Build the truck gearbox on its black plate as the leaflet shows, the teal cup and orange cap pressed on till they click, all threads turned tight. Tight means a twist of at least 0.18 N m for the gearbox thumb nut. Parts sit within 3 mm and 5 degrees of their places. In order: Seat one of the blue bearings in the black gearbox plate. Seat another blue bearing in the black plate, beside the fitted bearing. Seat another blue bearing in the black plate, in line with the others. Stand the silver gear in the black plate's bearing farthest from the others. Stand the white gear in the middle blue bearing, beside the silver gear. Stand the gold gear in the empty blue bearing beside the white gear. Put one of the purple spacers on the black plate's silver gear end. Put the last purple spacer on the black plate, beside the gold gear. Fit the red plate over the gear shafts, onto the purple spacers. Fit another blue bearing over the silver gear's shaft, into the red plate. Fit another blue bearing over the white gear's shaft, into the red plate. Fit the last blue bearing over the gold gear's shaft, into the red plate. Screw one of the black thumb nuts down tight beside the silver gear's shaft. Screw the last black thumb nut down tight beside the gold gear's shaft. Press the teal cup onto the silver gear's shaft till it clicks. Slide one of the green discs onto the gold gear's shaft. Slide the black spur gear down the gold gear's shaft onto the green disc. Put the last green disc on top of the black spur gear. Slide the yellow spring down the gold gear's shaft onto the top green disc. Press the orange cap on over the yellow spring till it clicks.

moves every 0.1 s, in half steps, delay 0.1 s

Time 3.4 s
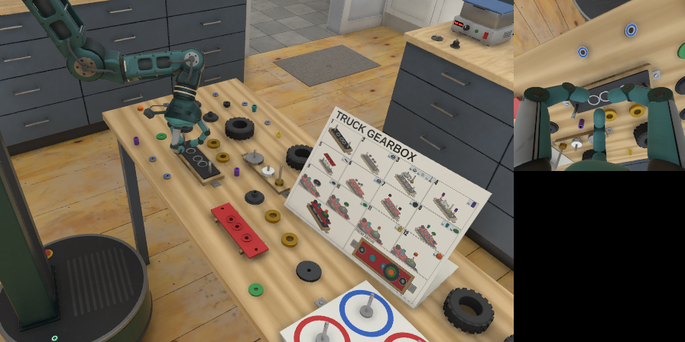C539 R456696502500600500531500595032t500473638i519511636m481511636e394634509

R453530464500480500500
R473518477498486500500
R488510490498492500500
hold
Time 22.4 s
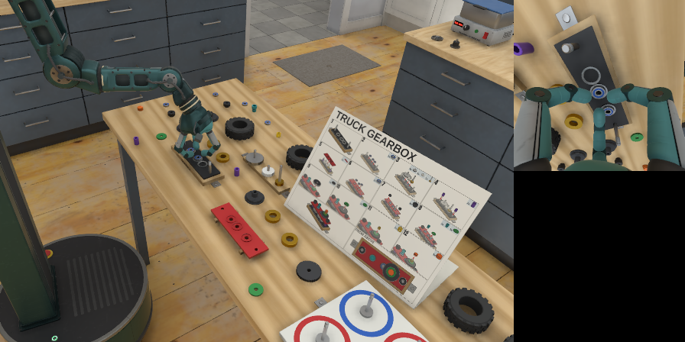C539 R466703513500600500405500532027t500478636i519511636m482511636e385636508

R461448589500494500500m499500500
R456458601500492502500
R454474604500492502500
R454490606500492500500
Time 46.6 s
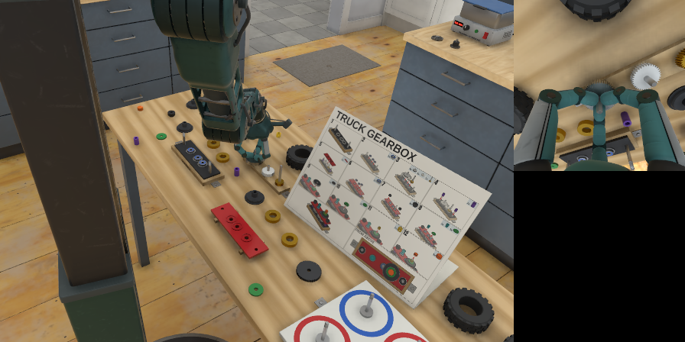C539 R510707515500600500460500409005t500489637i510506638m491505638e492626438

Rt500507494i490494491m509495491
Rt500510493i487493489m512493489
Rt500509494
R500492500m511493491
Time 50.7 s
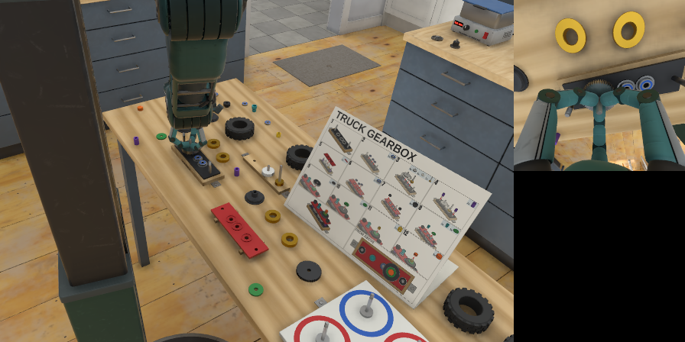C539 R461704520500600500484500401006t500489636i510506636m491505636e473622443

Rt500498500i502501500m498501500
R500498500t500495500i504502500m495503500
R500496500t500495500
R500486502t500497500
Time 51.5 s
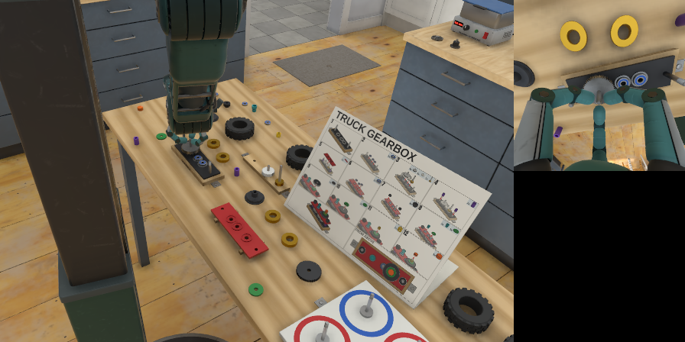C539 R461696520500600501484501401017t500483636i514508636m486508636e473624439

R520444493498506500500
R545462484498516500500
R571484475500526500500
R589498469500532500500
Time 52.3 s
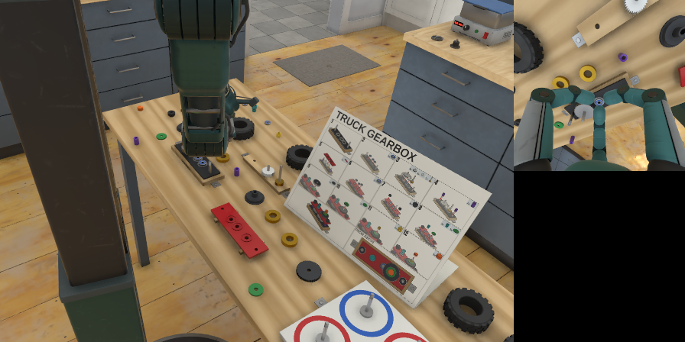C539 R487689511499600500453500412017t500483636i514508636m486508636e482630430

R591520468500536498500
R591524468500536500500
R589528469500536500500
R581528473500532500500
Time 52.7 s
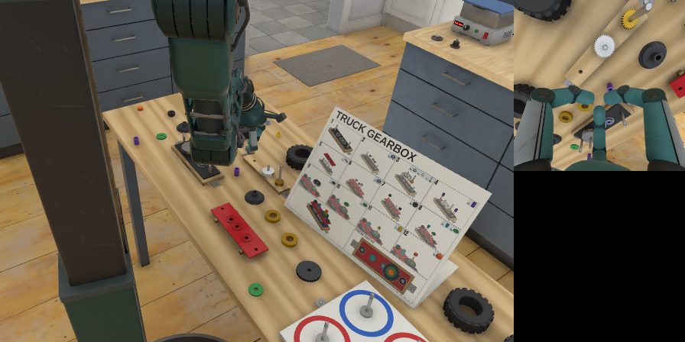C539 R506693504499600500431500427017t500483636i514508636m486508636e487632426

R571524477500528498500
R549518482498520498500
R532510489498512498500
R514504495500506498500
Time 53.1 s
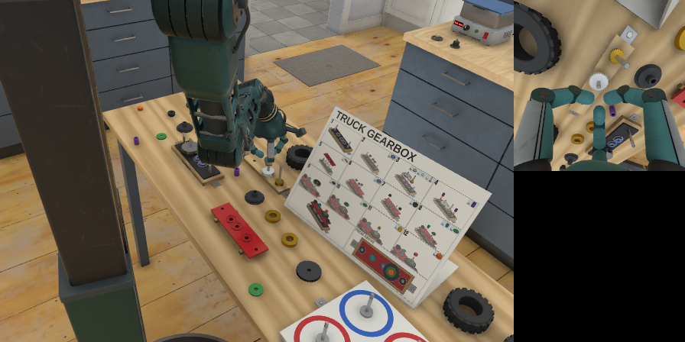C539 R519698500500600500420500440017t500483636i514508636m486508636e491632425

hold
R500500500500500500500
R500500500
R500500500
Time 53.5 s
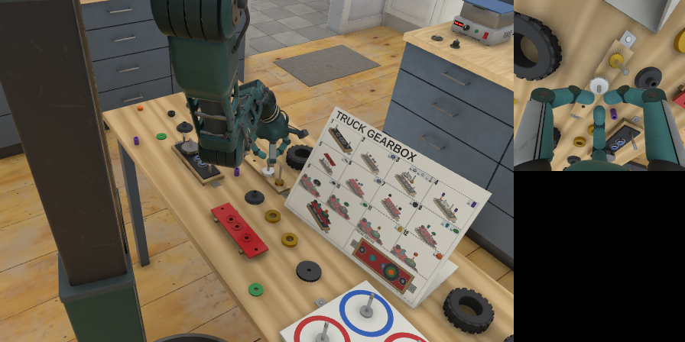C539 R520698500500600500419500442017t500483636i514508636m486508636e491632425

R498502500
R500512500
R500524500
R500536500
R500542500
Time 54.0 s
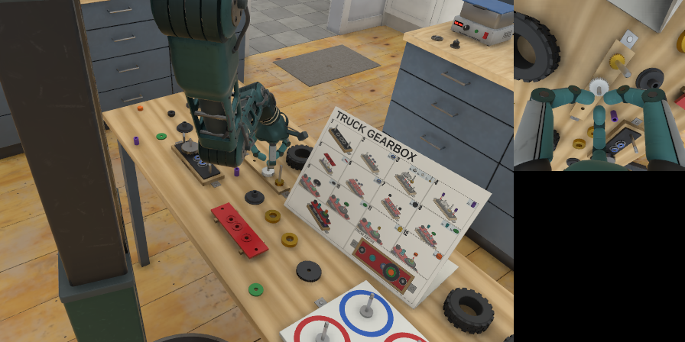C539 R520701500500600500419500442017t500483636i514508636m486508636e491632426

R500536500
R500520500
R500508500
hold
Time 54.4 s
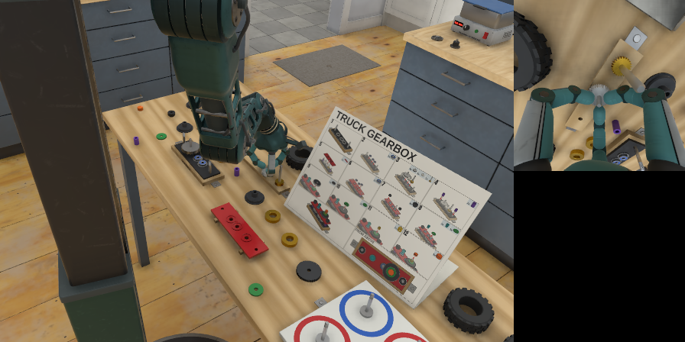C539 R520707500500600500419500442017t500483636i514508636m486508636e492631428

hold
hold
Rt500505500i496498500m504498500
hold
Ri496498500m504498500
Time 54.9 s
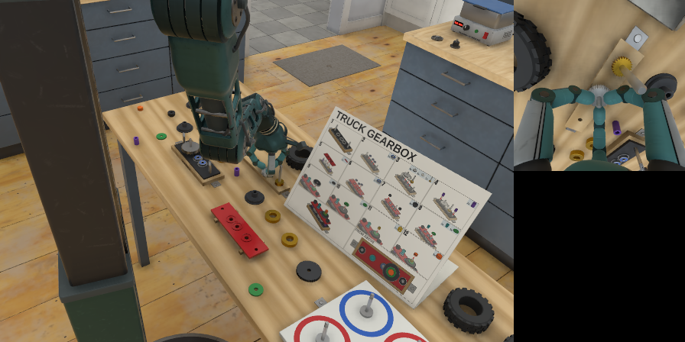C539 R520708500500600500419500442015t500484636i513508636m486508636e492631428

Rt500504500i496498500m504498500
Ri496498500m504498500
Rt500499500i501500500m504498500
Rt500501499i497498498m502499498
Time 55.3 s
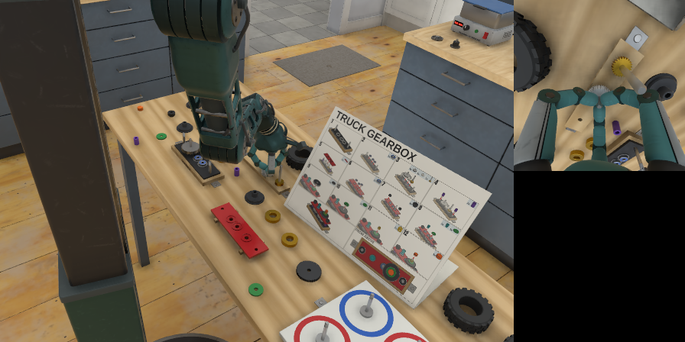C539 R520707500500600500419500442005t500489636i509505637m491505637e492631428

Rt500505496i492496494m506496494
Rt500507495i490494492m508496493
Rt500506496i491495493
R500492500i492495494
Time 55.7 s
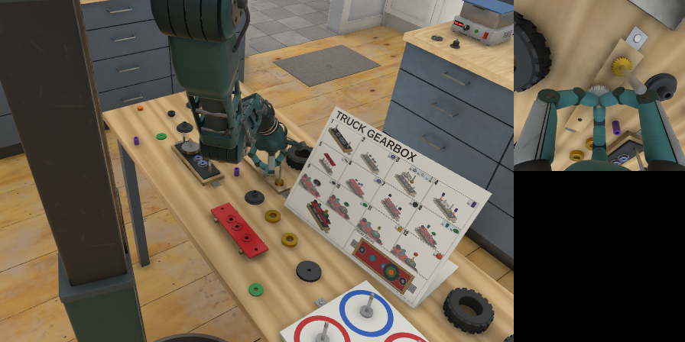C539 R520708500500600500419500442003t500489635i509505636m492505635e492631428

R500482500m507496495
R494470500500498500500
R486462503500496500500
R470462507500492500500
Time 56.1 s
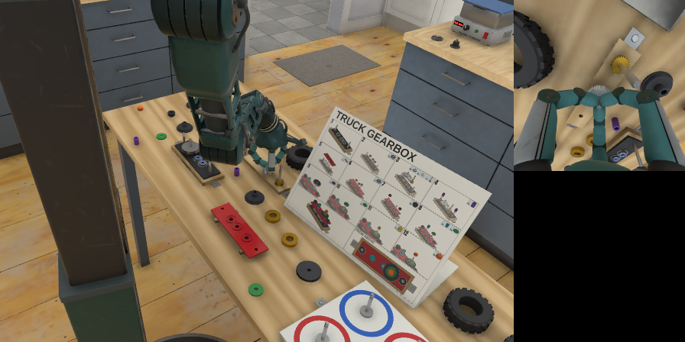C539 R519703500500600500419500441003t500489635i509505636m492504635e491632426

R448472512500486500500
R427480515500480500500
R409484520500474500500
R399486522500470500500
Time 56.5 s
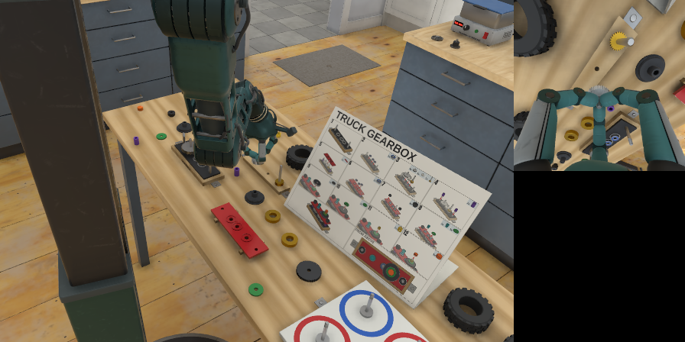C539 R510698502500600500425500434003t500489635i509505636m492504635e488632425

R395492522500470500500
R395500522500472502500
R397506522500472502500
R401510522500472502500i491494493
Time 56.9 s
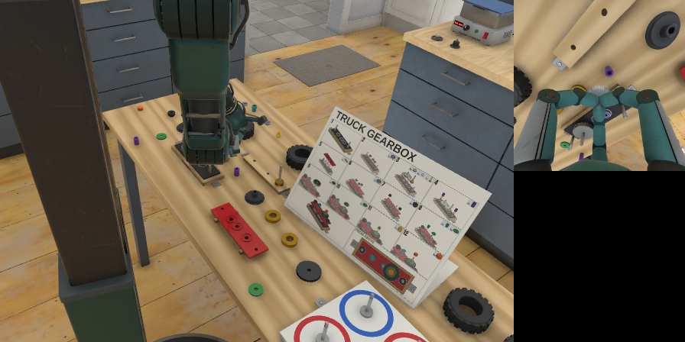C539 R489697506501600500440501420003t500489635i509505636m492504635e482632427

R413512519500476502500i492494494
R433510515500482502500t500506496i491494493m508495494
R456508510500490500500i492494493m507495494
R478506503500494500500t500506497i492494494m507496495
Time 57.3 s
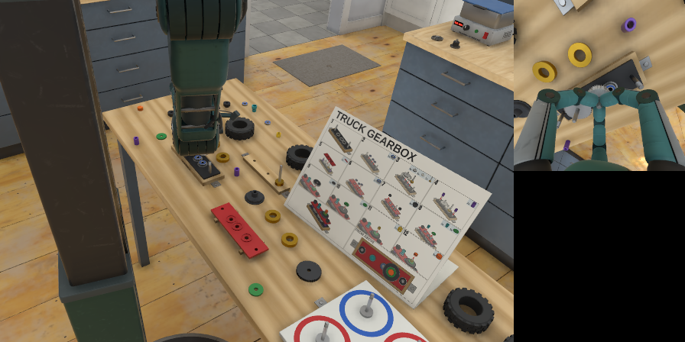C539 R471699510500600500454500411003t500489635i508505636m492504635e476629431

R490502502i492494494
Ri492494494
Ri492494494
Ri492494493
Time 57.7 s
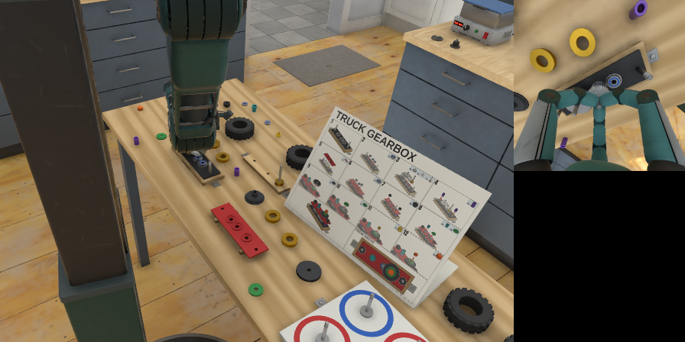C539 R467699511500600500457500410003t500490636i508505636m492505636e475629432

Ri492494493
Ri492494493
R500502498i492494493
R500506498i492494493
R500510498i492494493
R500512500i492494493
R500512500500496500500i492494493
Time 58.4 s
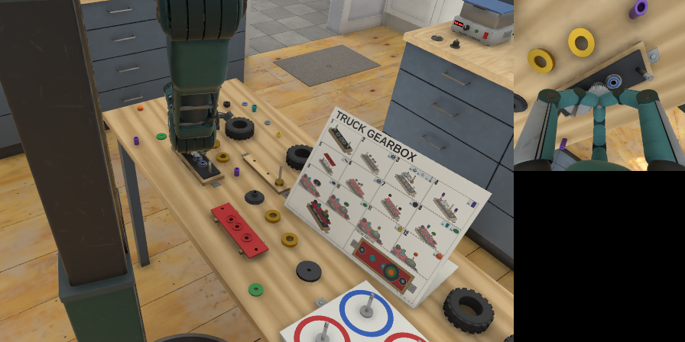C539 R467701511500600500457500410003t500490636i508505636m492505636e475629432

R500510500500490500500i492494493
R500508500500488500500i492494493
R502508498i492494493
R500508498500502500500i492494493m506495495
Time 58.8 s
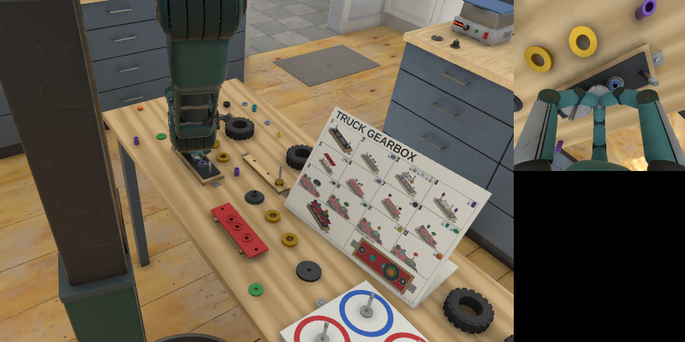C539 R467703511500600500462500407003t500490636i508505636m492505636e475629432

R500508500500510500500i492494493m506495495
R500506500500512500500i492494493m506495495
Ri493494494m506495495
Rt500507496i491493493m508495494
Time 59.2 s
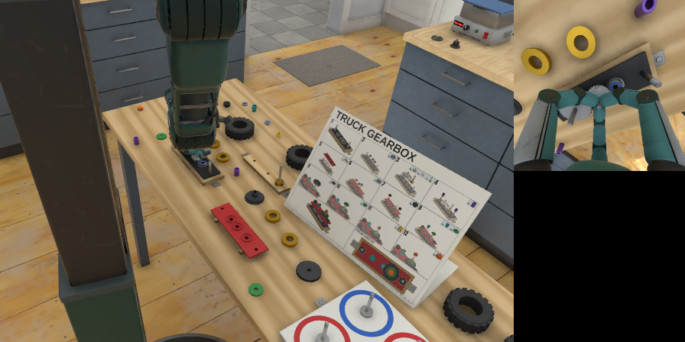C539 R467704511500600500458500409003t500490636i508505636m492505636e475628433

Rt500507495i490492492m509494493
Rt500508494i489492491m510493492
Rt500504497i494496495m505496496
Rt500500501i499500500m501500500
R500502498t500499500i501500500m499500500
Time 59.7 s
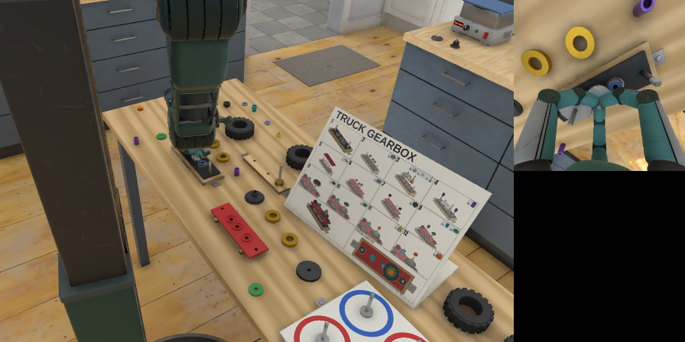C539 R467704511500600500457500410004t500489636i509505636m492505636e475628433

Rt500498500i501501500m498501500
R500502498t500498500i502501500m498501500
Rt500497500i502501500m497501500
R500498500t500495500i504503500m496503500
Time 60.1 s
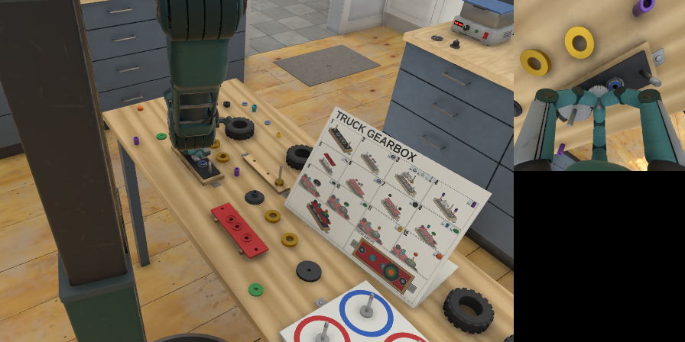C539 R467704511500600500457500410008t500487636i510506636m490506636e475628433

hold
R500492500t500498501m497502501
R500480500
R500462500
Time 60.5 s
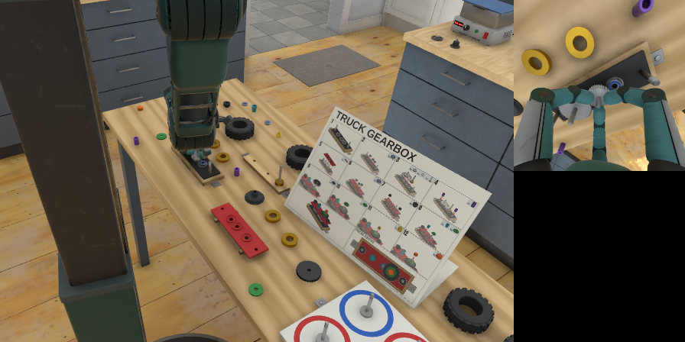C539 R467703511500600500457500410017t500483636i514508636m486508636e475628433

R502446500
R512442496500506500500
R532448487500518500500
R551462480500528500500
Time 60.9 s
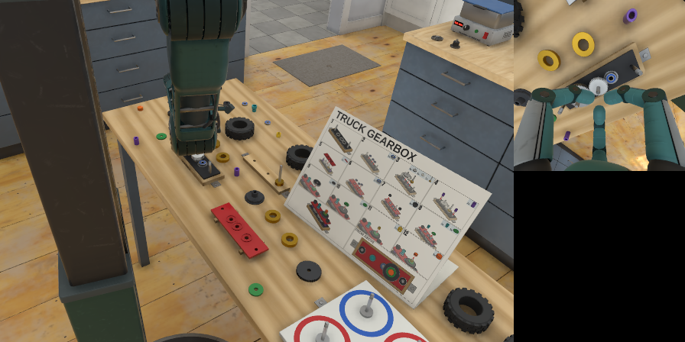C539 R469693510500600500454500411017t500483637i514508636m486508637e476629431

R563472478500534500500
R567480475500538500500
R569482475498540500500
R569486475498538500500
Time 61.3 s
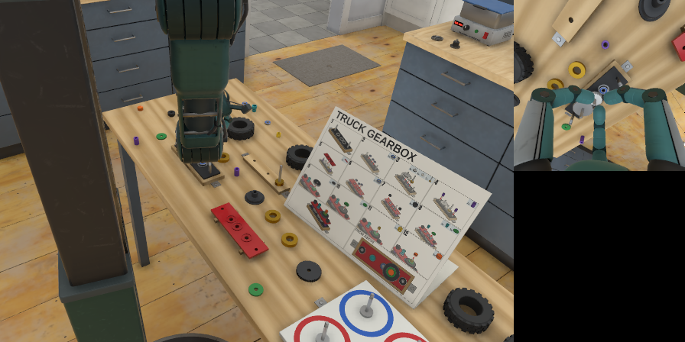C539 R483686505500600500431500428017t500483637i514508636m486508637e480632426

R567488475500538500500
R565490473500538498500
R563490476500538498500
R565492475498538498500
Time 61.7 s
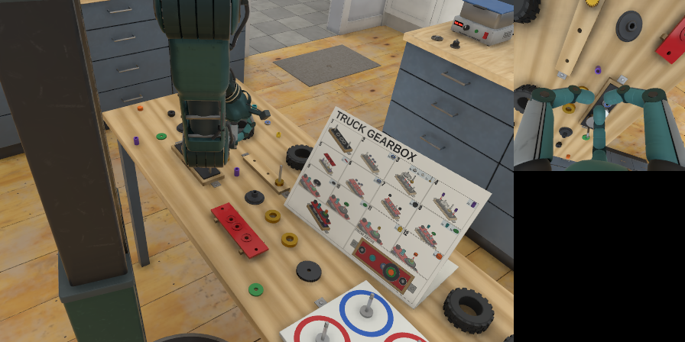C539 R497684499500600501414500449017t500483637i514508636m486508637e484633424

R565494475498540500500
R565498477500540500500
R563500478500538500500
R563502476500538498500
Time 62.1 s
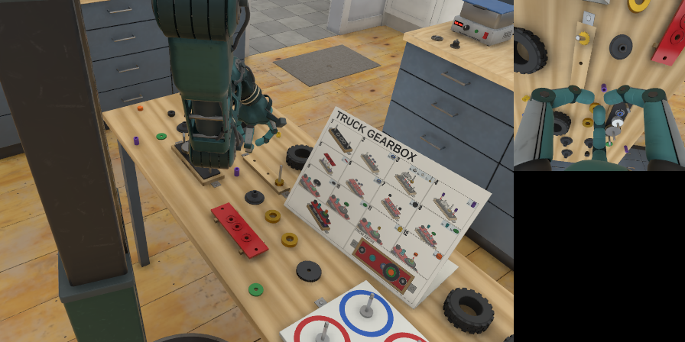C539 R509683495500600501404500472017t500483637i514508636m486508637e486633424

R563502476498538498500
R561512478500538500500
R559524480500536500500
R549530482500530500500
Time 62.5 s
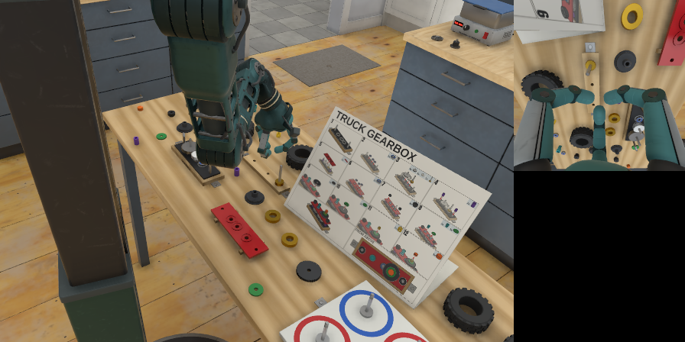C539 R523686490499600500400499502017t500483637i514508636m486508637e491632425

R534526487500520498500
R518516491500512498500
R506508496
hold
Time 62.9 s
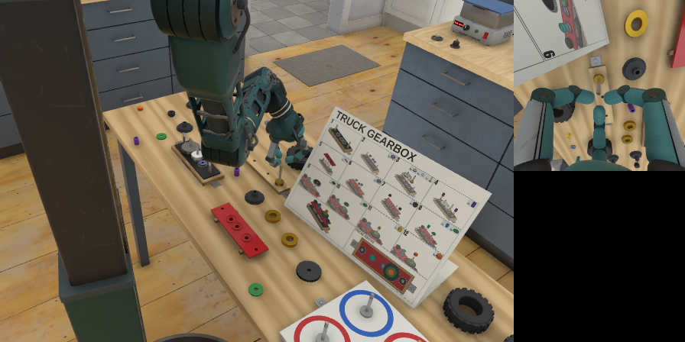C539 R528690488500600500401500512017t500483637i514508636m486508637e493632426

R500500500
hold
R500506502
R500520502
R500538502
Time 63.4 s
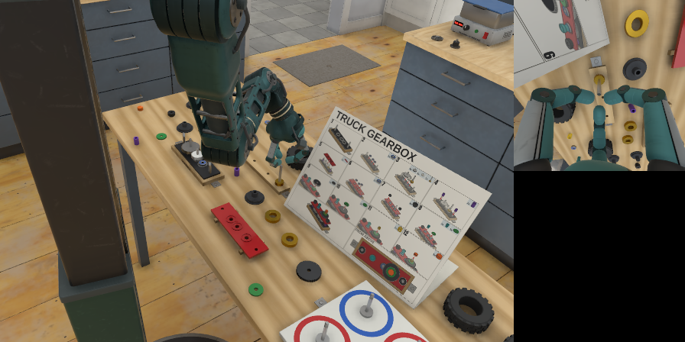C539 R528691488500600500401500512017t500483637i514508636m486508637e493631426

R500554500
R500560500
R500560500
R500546500500500500500
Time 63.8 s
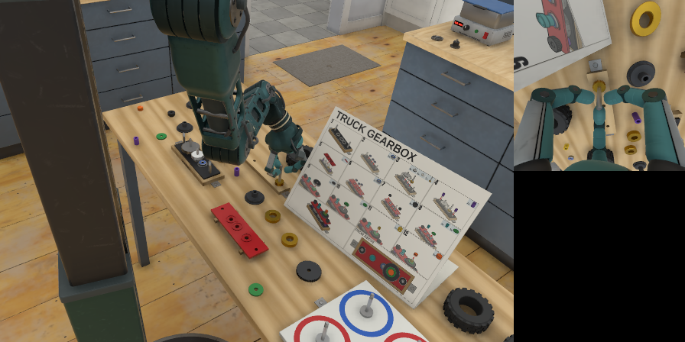C539 R528702488500600500401500512017t500483637i514508636m486508637e493631428

R500530500
R500514500
hold
R500500500
